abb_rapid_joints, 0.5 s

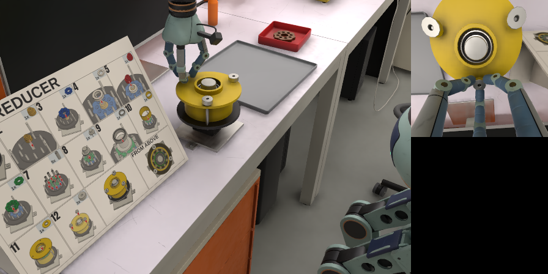R joints -18 36 85 -4 50 -34, 521 177 140, 0 -1 -100, 58 81 0, 18, tips 0 -17 146, 16 7 146, -15 10 146. Torso joints 253. Base. Camera -3 917 657, 42 -67 -61, -85 -53 0
MoveAbsJ [-18.3,36.5,85.1,-4.0,50.0,-33.8], vmax, fine, tool0;
g_MoveTo 18.2;
Set_thumb [0.0,-16.6,145.8];
Set_index [15.5,7.1,146.1];
Set_middle [-14.8,9.6,145.9];
Set_torso [253.3];
Set_base [0.0,0.0,0.0];

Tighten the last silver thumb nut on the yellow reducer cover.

MoveAbsJ [-18.1,36.4,85.1,-3.9,50.0,31.3], vmax, fine, tool0;
g_MoveTo 3.8;
Set_thumb [0.0,-6.0,140.8];
Set_index [-2.6,2.1,137.1];
Set_middle [-0.2,-1.1,137.1];
